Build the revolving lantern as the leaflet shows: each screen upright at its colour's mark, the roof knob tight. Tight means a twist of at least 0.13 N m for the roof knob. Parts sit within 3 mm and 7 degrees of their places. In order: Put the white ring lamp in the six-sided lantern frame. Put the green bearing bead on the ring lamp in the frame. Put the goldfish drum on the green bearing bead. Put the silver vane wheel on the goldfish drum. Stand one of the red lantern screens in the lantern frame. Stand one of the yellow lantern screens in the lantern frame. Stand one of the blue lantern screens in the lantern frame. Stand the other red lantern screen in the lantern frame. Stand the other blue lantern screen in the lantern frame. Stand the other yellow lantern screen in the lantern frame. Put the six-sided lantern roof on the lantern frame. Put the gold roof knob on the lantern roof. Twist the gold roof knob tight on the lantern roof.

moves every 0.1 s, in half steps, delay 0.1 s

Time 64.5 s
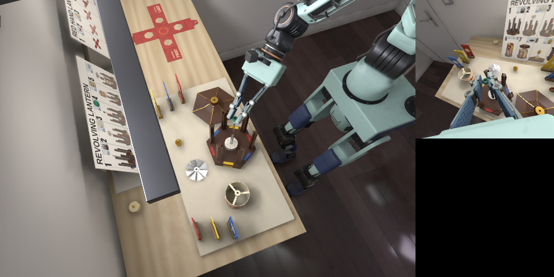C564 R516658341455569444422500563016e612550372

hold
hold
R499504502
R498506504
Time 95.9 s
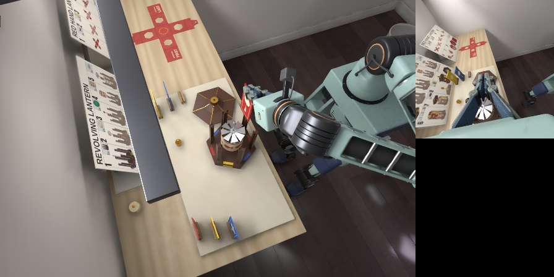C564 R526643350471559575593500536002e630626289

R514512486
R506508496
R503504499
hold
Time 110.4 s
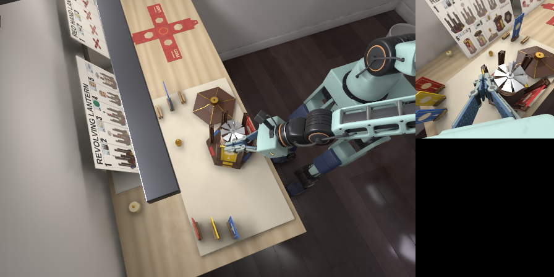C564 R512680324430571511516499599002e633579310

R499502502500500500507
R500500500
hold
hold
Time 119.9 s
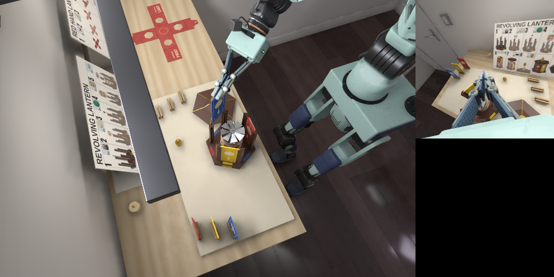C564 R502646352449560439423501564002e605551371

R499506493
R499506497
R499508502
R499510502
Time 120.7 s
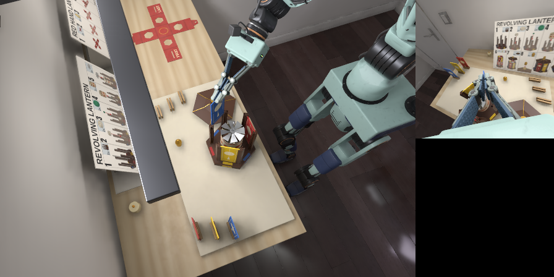C564 R502649352449560439423501564002e602552369

hold
hold
R500512500
R502526501502500501500
R500536500501500503500
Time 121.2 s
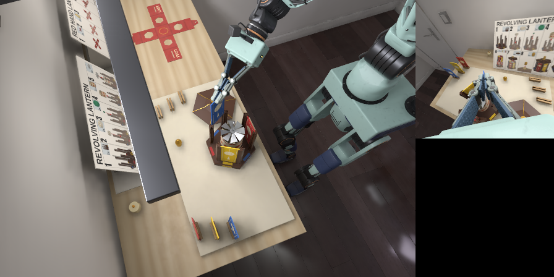C564 R502650352449561439423501564002e601552369

R502538501
R502542501e463518479
R500546500
R501548498
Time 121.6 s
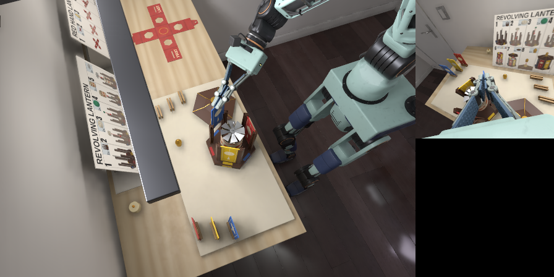C564 R502658352449560439423500564002e595555365

R500552500
R499552502
R500554500
R502550501
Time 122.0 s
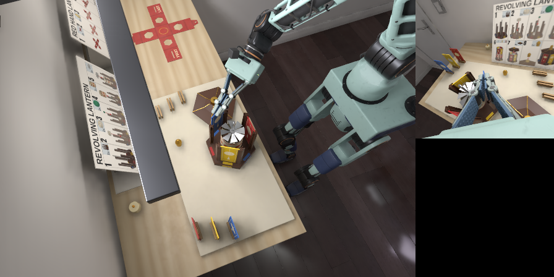C564 R502669352449560439423500564002e585560362

R502544501
R502530501
R500518500
R500508500
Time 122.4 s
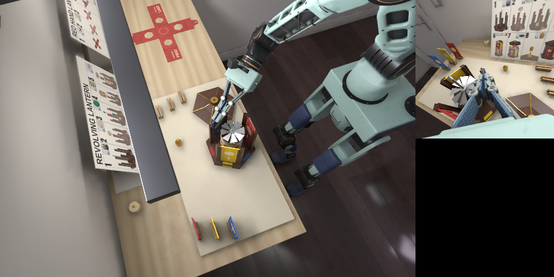C564 R503679352449560439423500564002e578566360

R500504500502498501510
R500502500500498500507
R500500500500500500500
hold
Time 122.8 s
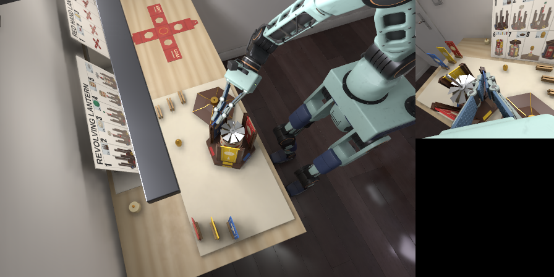C564 R503680352449560438423500563012e576567359

hold
hold
R500482500
R499462497
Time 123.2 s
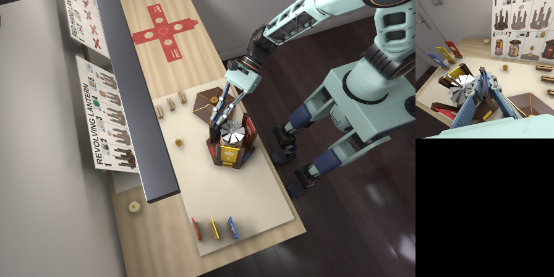C564 R503680352449560439423499564013e577566359

R497448486500494500500
R493448469500486500500
R483458441500476500500e512496487
R477470413500468500504e493512474
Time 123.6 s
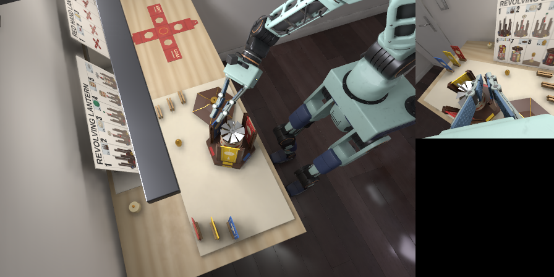C564 R502670348452560436420499560013e584561361

R475486401500466500500
R475494401500464500507
R476498404498462499500
R479502409498464499500
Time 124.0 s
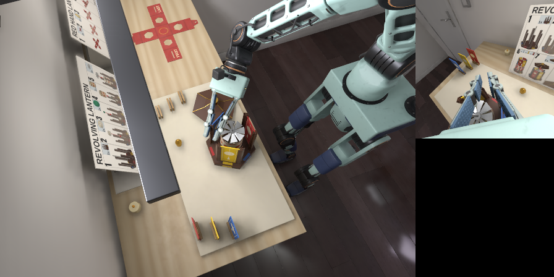C564 R497666328470561427407499537020e580566355

R480504412499464502500
R479508409499464502505
R479510409499464502500
R478512411498466499500
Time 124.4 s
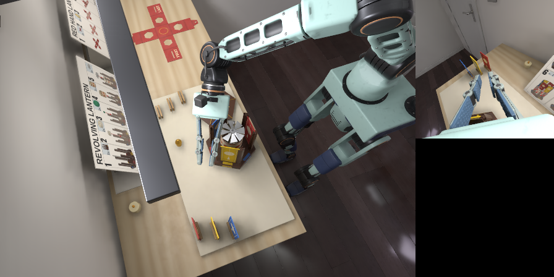C564 R492667308492561421400500510025e570576349

R479514409498466499500
R478520407499464502500
R478522405499468502500
R479522409497472501500
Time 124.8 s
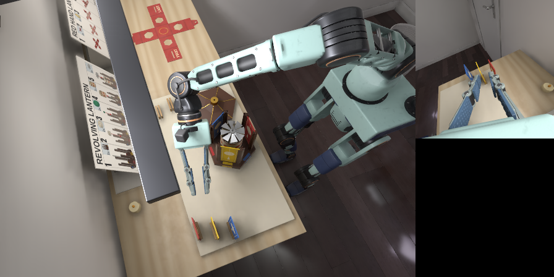C564 R488670288515561422402500482025e559592344

R482524422497478501500
R486528434497486501500
R489522452497492501500
R493516475
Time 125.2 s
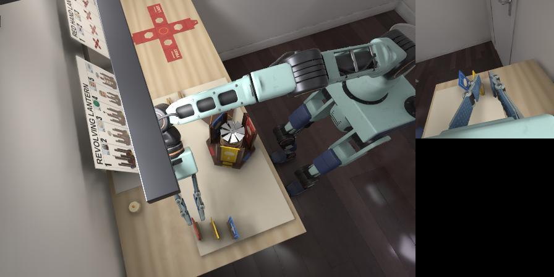C564 R485676271528561426406501465025e549615342

R495508491
hold
R499502497
hold
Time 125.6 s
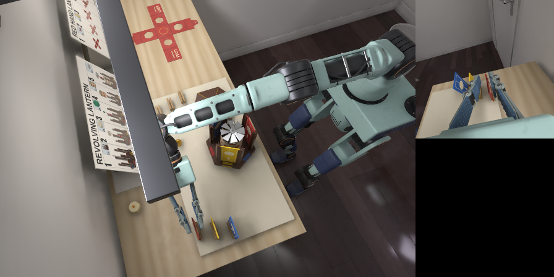C564 R484678268529560426407500464025e547621342

hold
R500510494498502499500
R502524490
R502530490498502499500
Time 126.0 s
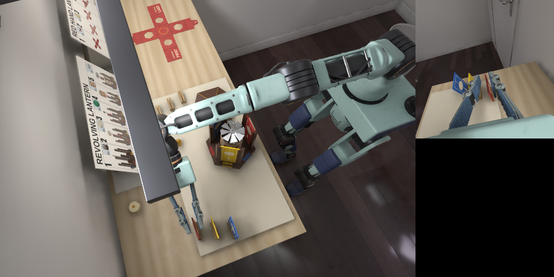C564 R484679267529560425407500464025e547620341

R500528494
R501522498
R501514498
hold
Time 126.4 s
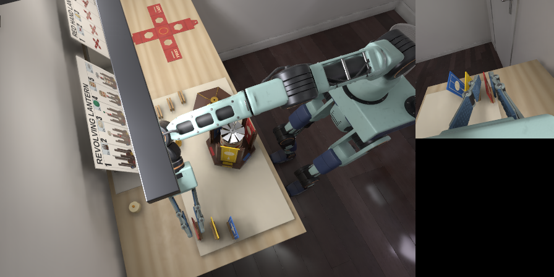C564 R484685265528559424406500465025e547623340

R500502500
R499500502500500500475
hold
R500500500
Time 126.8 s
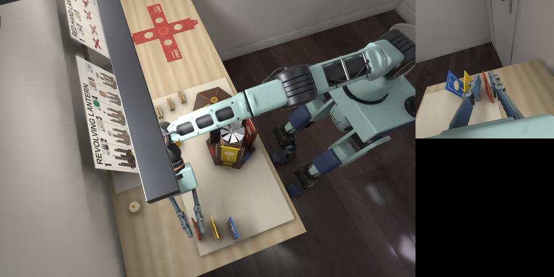C564 R484685265528559424406500465023e547624340

hold
hold
hold
hold
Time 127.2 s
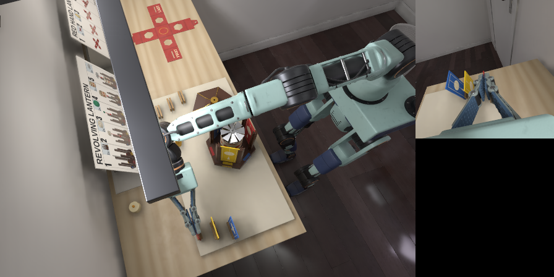C564 R484685265528559424406500465002e547624340

hold
R500482500
R499464502
R495454513
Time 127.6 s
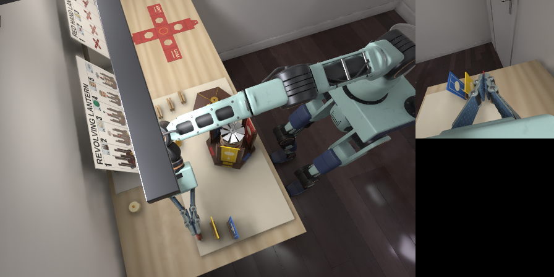C564 R484683265528559424406500465002e547623340

R491454529
R489444554
R494440573500500500500
R497436587
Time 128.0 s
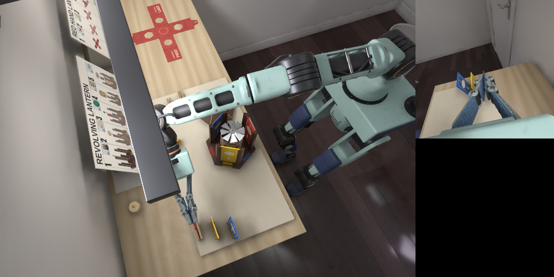C564 R482672274528559424406500466002e548616343

R503442592
R509446594
R516448599501500498500
R520450599
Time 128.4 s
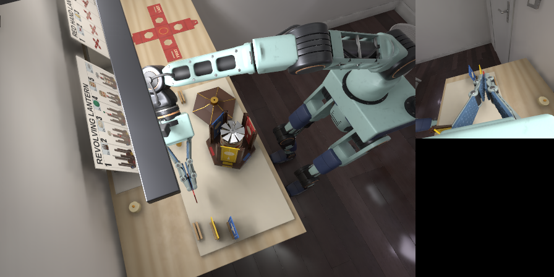C564 R483659294527559424406499466002e550602350

R521454597
R525458599
R528460600
R534464598e517464526
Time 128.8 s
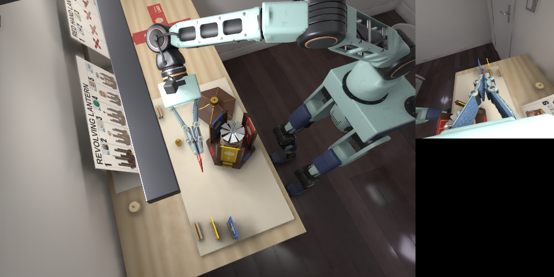C564 R488649315527559424406499467002e554590357

R537468595e519462534
R538480576e521462539
R535490557
R525500528
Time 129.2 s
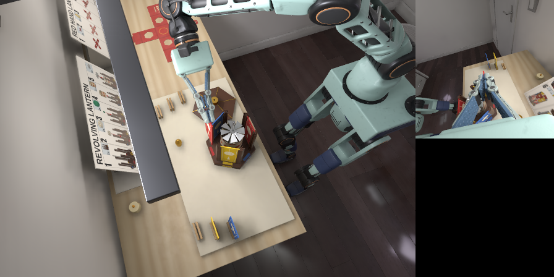C564 R496643334527559424406499467002e559581365

R516506504
R509506495500500500500
R503504497
hold
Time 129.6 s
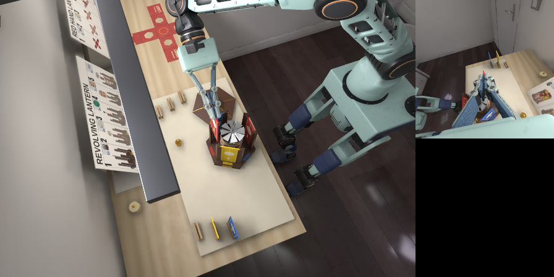C564 R499644336527559424406500466002e561578366

hold
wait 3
R500504500
R500508500
R500512500
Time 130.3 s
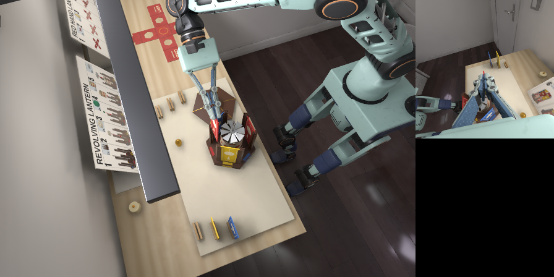C564 R499644336527559424406500466002e561578366

R500516500
R500516500
R500512500
R500508500
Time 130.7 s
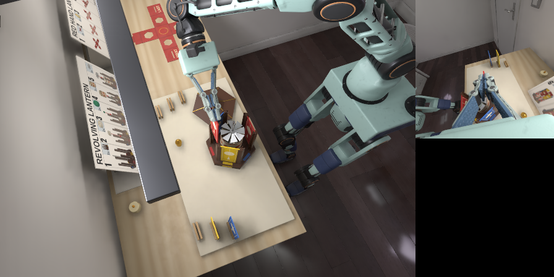C564 R499648336527559424406500466002e561579366

R500506500
R500504500
hold
hold
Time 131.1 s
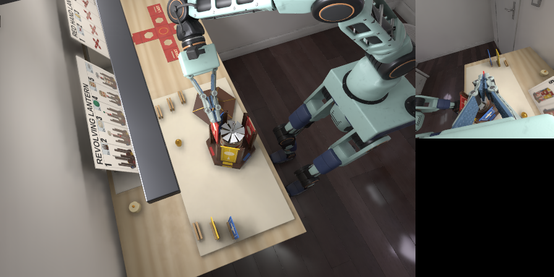C564 R499649336527559424406500466002e560580366

R500514500
R500528500501500498500
R498536499
R498536499
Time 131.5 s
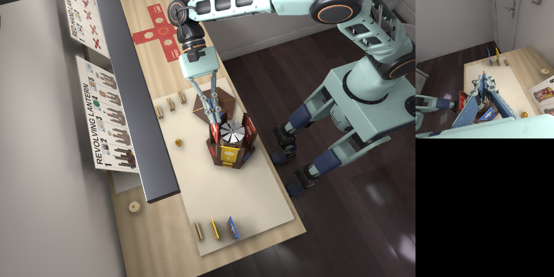C564 R499652336527559424406500466002e559581365

R500540500
R502546501
R500550500
R500552500
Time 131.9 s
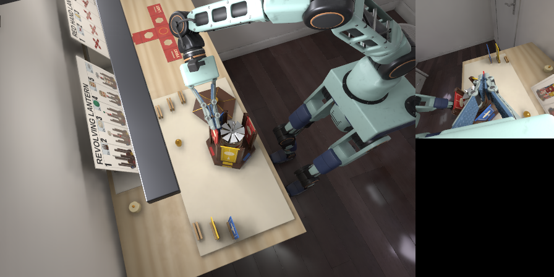C564 R499661336527559424406500466002e557584365

R500554500
R502554501
R501550503
R499544502502498501500
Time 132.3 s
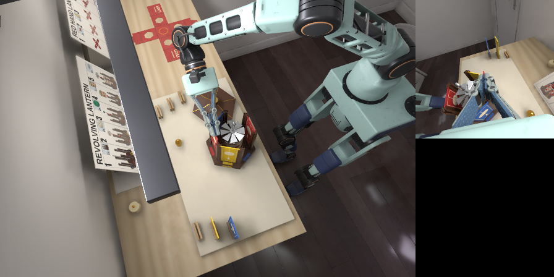C564 R499673336528559424406500466002e553589365

R500532500
R500518500
R502508501e499506493
R500504500500500500510
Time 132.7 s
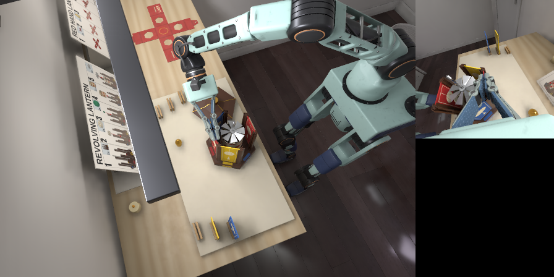C564 R499680336528559424406500465002e551593365

R500504500501500498507
hold
hold
hold
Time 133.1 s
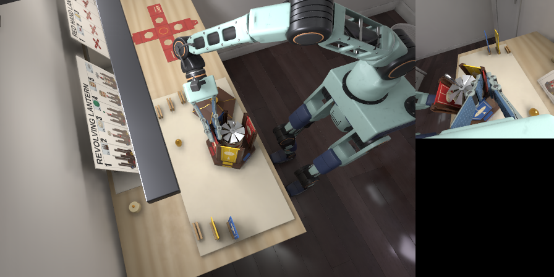C564 R499680336528559424406501466013e551594364

hold
R500480500
R501462498
R503458488
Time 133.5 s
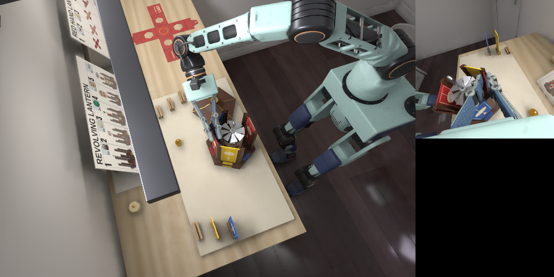C564 R499677336528559424406501466013e551593364

R505466472502500501500
R511474442504500502500
R515482415504500502505
R517492399506500502500
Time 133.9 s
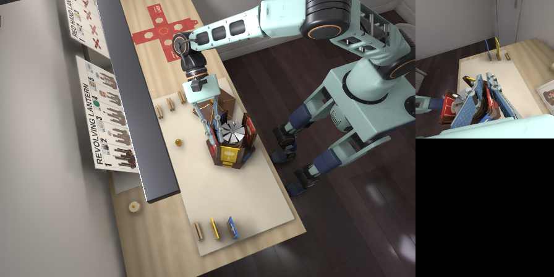C564 R501671327528561425406501466013e556587361

R519498395506500502507
R521500394506500502500
R519504395507498503504e531492446
R520508394507498503500e527498444
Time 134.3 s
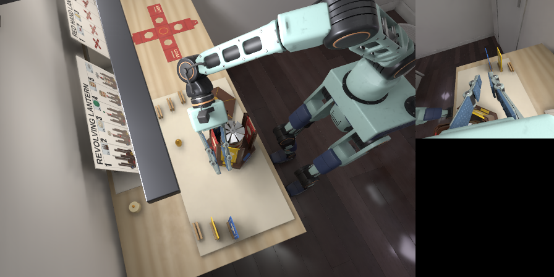C564 R505670303527564428406501465024e562583351

R519510395507500503500e527502450
R520512394506500502500e523506453
R520516398506500502500e520510456
R517522416e515512463
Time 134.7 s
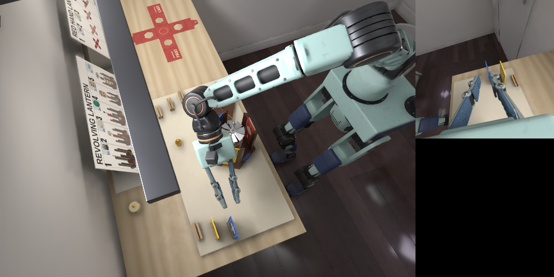C564 R510673280527569432407501464026e568584339

R514522434501500503500
R508518460
R503512482
R500506494500502500500
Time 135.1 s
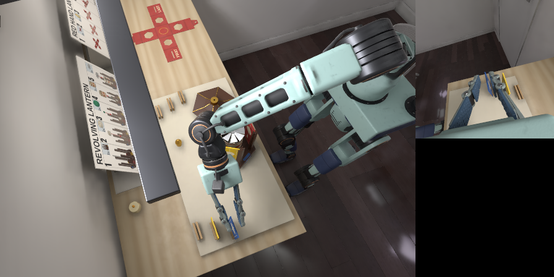C564 R512677268526570433407501464026e570586332

hold
R500502500
hold
hold
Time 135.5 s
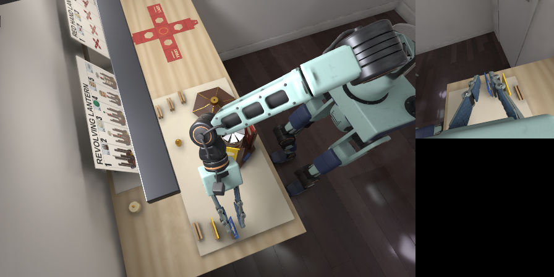C564 R512678268526570433406501465026e570587332

hold
R502512496
R503526493
R504532491
R502530494
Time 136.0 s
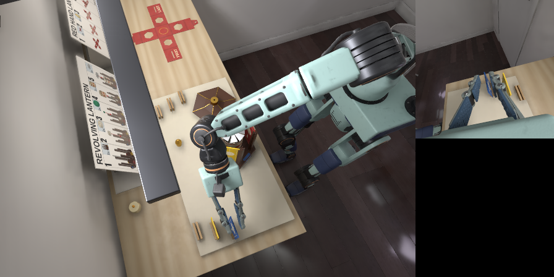C564 R513680267526570433406501465026e569588331

R501522498
R500512500
R500506500
R500504500500498500500
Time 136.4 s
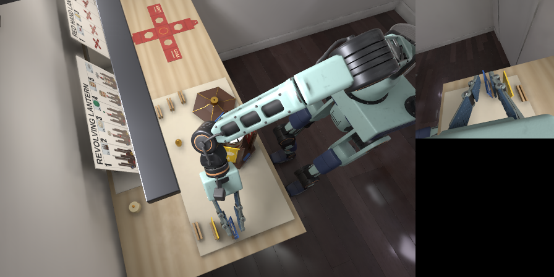C564 R513685266526570433406501465026e568590330

hold
hold
hold
R500500500500500500474
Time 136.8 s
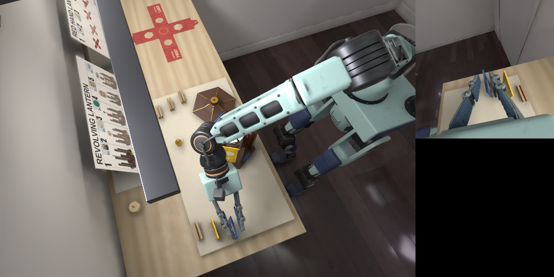C564 R513686266526570433407501464026e568591330

hold
hold
hold
hold
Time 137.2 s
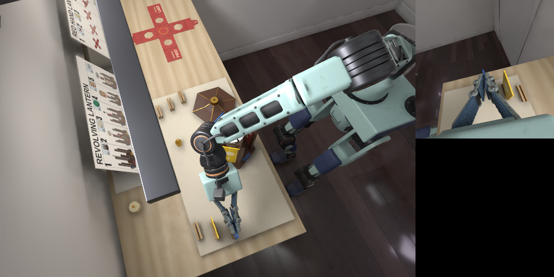C564 R513686266526570433407501464002e568591330

hold
hold
hold
R500482500
R502462501500502500500
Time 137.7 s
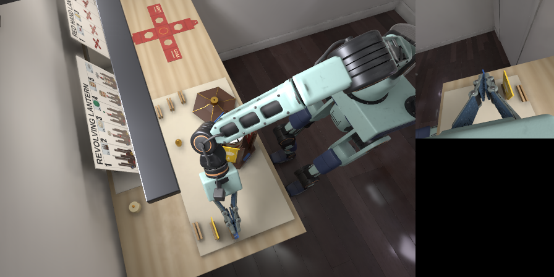C564 R513686266526570433407501464002e568591330

R503440508500510500500
R505428519500518500500
R508424540500526500500
R512428555501530498500
